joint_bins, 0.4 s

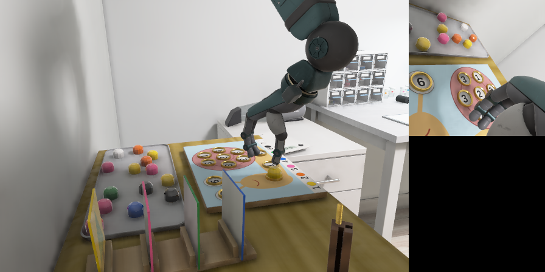R joints 47 91 128 -77 0, 252 -181 855, 1 -1 -100, 69 -73 2, 42, tips 15 18 125, 22 75 125, 4 76 126. Torso joints 919. Camera 323 413 1085, 7 -95 -30, -100 -7 -4

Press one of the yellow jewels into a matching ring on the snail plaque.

127 137 116 132 128 114 128 128 128 128 128 128 128 128 128 128
